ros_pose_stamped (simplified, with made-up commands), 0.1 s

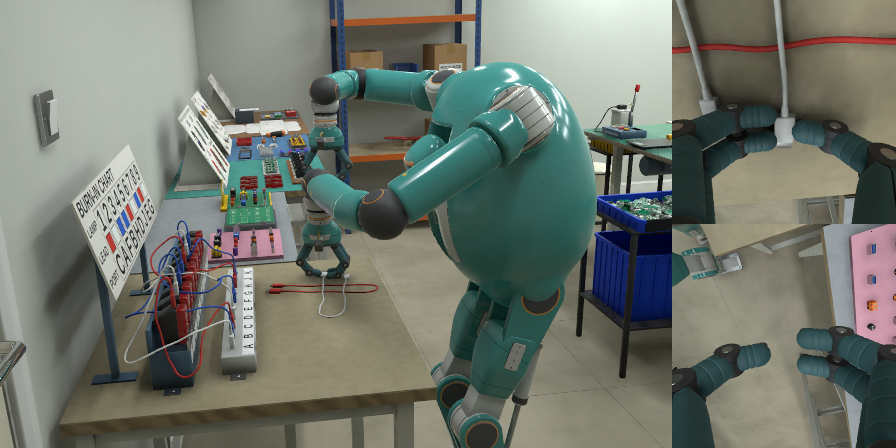R 354 -229 178, 1 -2 -100, 97 -23 1, 19, tips 0 -19 130, 12 18 131, -12 18 130. L 393 -13 0, -3 -11 -99, 97 -25 0, 11, tips 0 14 129, 12 -14 129, -12 -13 130. Base. Camera 535 1513 587, -11 -95 -29, -99 13 -4
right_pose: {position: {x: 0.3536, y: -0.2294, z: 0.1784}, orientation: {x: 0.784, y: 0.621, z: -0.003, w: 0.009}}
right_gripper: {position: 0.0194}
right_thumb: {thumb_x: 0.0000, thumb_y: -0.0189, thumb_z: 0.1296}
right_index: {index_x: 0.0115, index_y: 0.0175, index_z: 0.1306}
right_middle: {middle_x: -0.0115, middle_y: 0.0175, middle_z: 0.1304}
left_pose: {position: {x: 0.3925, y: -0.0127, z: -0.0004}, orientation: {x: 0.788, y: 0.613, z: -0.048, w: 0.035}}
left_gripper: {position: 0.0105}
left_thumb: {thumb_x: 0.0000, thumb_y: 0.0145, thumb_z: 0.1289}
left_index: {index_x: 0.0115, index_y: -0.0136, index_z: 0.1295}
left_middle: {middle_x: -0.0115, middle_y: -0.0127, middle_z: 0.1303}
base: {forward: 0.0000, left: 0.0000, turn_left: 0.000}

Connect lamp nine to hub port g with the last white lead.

right_pose: {position: {x: 0.3536, y: -0.2295, z: 0.1785}, orientation: {x: 0.784, y: 0.621, z: -0.003, w: 0.009}}
right_gripper: {position: 0.0197}
right_index: {index_x: 0.0115, index_y: 0.0171, index_z: 0.1311}
right_middle: {middle_x: -0.0115, middle_y: 0.0174, middle_z: 0.1311}
left_pose: {position: {x: 0.3925, y: -0.0127, z: 0.0016}, orientation: {x: 0.788, y: 0.613, z: -0.048, w: 0.035}}
left_gripper: {position: 0.0000}
left_thumb: {thumb_x: 0.0000, thumb_y: 0.0020, thumb_z: 0.1216}
left_index: {index_x: 0.0115, index_y: -0.0038, index_z: 0.1252}
left_middle: {middle_x: -0.0115, middle_y: -0.0017, middle_z: 0.1250}
base: {forward: 0.0001, left: -0.0001, turn_left: 0.000}
